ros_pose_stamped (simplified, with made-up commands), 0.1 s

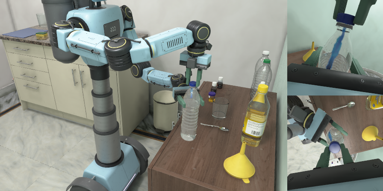R 556 -118 1081, -1 0 -100, 100 -9 -1, 31. L 567 -131 989, 59 -81 -1, -81 -59 1, 70. Camera 783 -1011 1505, -40 79 -47, 90 44 -2
right_pose: {position: {x: 0.5564, y: -0.1180, z: 1.0806}, orientation: {x: -0.738, y: -0.675, z: 0.005, w: 0.005}}
right_gripper: {position: 0.0308}
left_pose: {position: {x: 0.5670, y: -0.1306, z: 0.9891}, orientation: {x: 0.634, y: -0.319, z: 0.626, w: 0.323}}
left_gripper: {position: 0.0698}

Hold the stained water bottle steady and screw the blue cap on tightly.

right_pose: {position: {x: 0.5570, y: -0.1170, z: 1.0796}, orientation: {x: -0.741, y: -0.671, z: 0.003, w: 0.006}}
right_gripper: {position: 0.0264}
left_pose: {position: {x: 0.5668, y: -0.1319, z: 0.9891}, orientation: {x: 0.635, y: -0.318, z: 0.628, w: 0.319}}
left_gripper: {position: 0.0666}
